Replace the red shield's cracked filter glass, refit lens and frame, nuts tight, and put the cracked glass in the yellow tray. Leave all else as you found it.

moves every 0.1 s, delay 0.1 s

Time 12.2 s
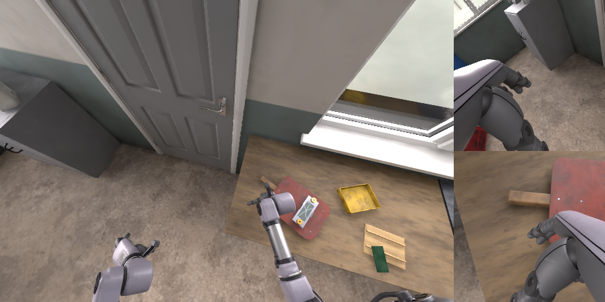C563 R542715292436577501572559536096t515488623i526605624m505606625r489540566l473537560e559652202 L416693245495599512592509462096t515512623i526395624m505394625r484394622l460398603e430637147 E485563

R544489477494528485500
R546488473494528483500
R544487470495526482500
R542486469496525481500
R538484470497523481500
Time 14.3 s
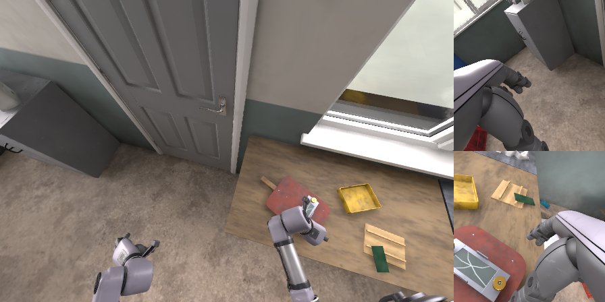C563 R590700264511598519583502445093t515493624i525600626m505601625r489540566l473537560e566647187 L416693245495599512592509462096t515512623i526395624m505394625r484394622l460398603e431637147 E485563

R505529513490509507500t500511500i499490500m500489500
R505527513490508507500t500511500i499490500m500489500
R504523509492507506500t500511500i499489500m500489500
R503517506494505504500t500511500i499490500m500489500
R501509503t500511500i499490500m500489500
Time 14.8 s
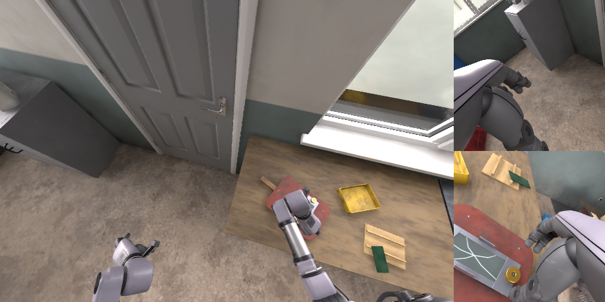C563 R592714269501600502574501433060t515509625i524584626m505584625r489540566l473537560e575652204 L416693245495599512592509462096t515512623i526395624m505394625r484394622l460398603e430637147 E485563

R500502501499501501500t500514499m500493499r500500499l500500499
R500500499t500498500i500499500m500499500
Rt500498500i500498500m500499500
Rt500498500
Rt501522496i499488498m500490498r500500499l500500499
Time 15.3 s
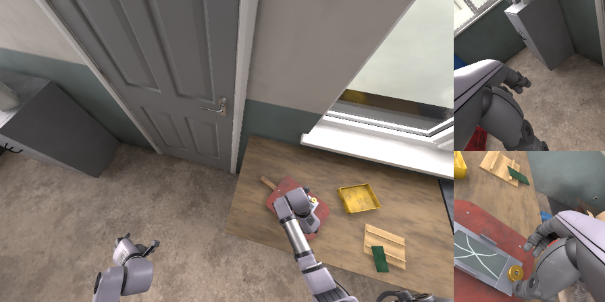C563 R592715269500600500573500432046t515516625i523576626m505576625r489540566l473537559e577652207 L416693245495599512592509462096t515512623i526395624m505394625r484394622l460398603e431637147 E485563

Rt500501500i500499500m500499500r500500501l500500501
Rt500498500r500500501l500500501
hold
hold
hold
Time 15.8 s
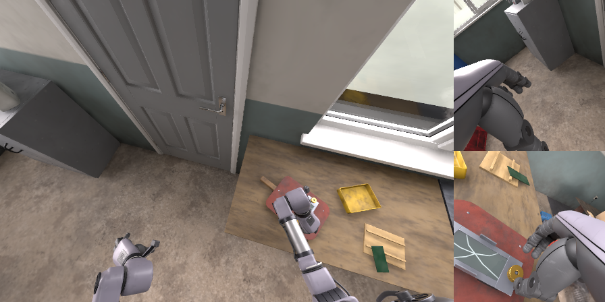C563 R592715269500600500573500432041t515519624i523574626m505575625r489540566l473537560e577652207 L416693245495599512592509462096t515512623i526395624m505394625r484394622l460398603e431637147 E485563

hold
R498503500500501500500
R497506500500504500500
R498511501500509500500
R500514501500511500500
R500515501500508501500
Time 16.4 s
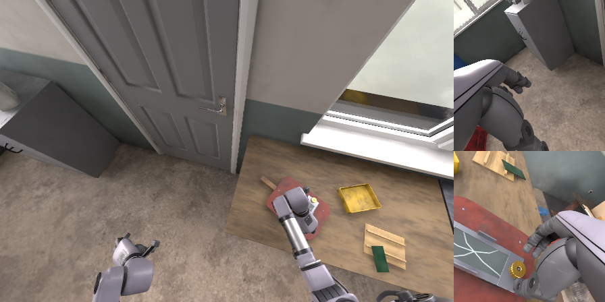C563 R591718269500600500567500426041t515519624i523574626m505575625r489540566l473537560e576652209 L416693245495599512592509462096t515512623i526395624m505394625r484394622l460398603e431637147 E485563

R500513499
R500509500
R500505500
hold
R500501500
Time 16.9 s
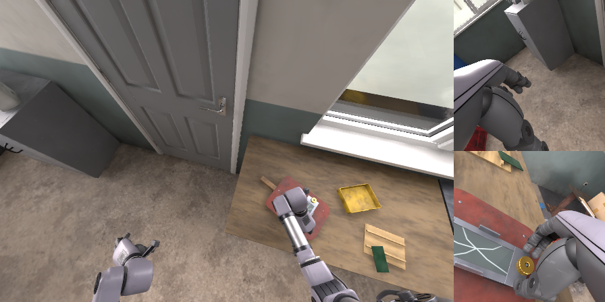C563 R591724269499600500563501423041t515519624i523574626m505575625r489540566l473537560e576653211 L416693245495599512592509462096t515512623i526395624m505394625r484394622l460398603e431637147 E485563

hold
hold
R500500500499501499500t500501500i500497499m500499500
Rt500505500i499494499m500495500
R499500500500501499500t500508500i499491500m500492500
R500500499500501500500t500511500i499489500m500489500
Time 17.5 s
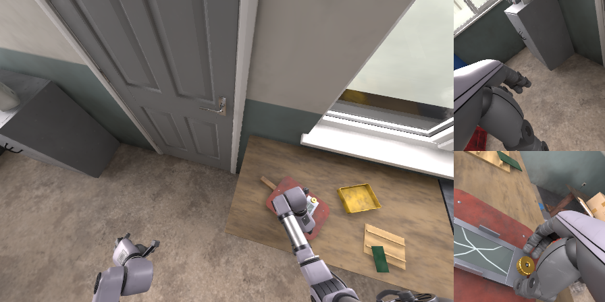C563 R591724269500600499563500422038t515520624i523572625m505573625r489540566l473537560e576653212 L416693245495599512592509462096t515512623i526395624m505394625r484394622l460398603e431637147 E485563

R500500500500502500500t500510500i499490500m500489500
Rt500509500i500495500m500495500
R500500500500502500500t500497500i500501500m500495500
Rt501511496i499492497m500495497r500500499l500500499
R500502500t503524491i499485495m500489495r500500497l500500497
